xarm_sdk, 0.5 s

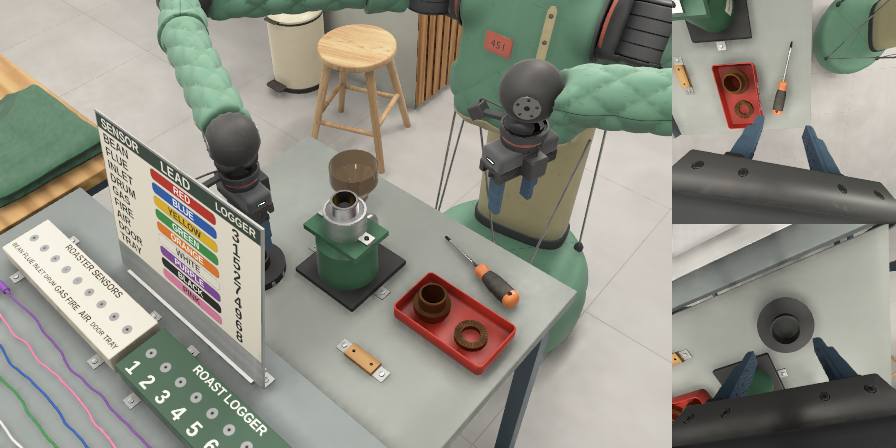R 769 -234 112, 0 0 -100, -29 -96 0, 78. L 568 163 221, 0 0 -100, -89 45 0, 54. Camera 1343 394 989, -55 -42 -72, -56 83 -5
right.set_servo_cartesian([769.4, -233.7, 112.4, -179.8, 0.0, -16.9])
right.set_gripper_position(606)
left.set_servo_cartesian([567.8, 163.3, 221.3, 180.0, -0.2, -117.0])
left.set_gripper_position(417)

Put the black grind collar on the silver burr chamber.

right.set_servo_cartesian([772.8, -239.3, 86.8, -180.1, -0.2, -5.4])
left.set_servo_cartesian([567.8, 163.5, 221.9, 180.0, -0.2, -117.0])
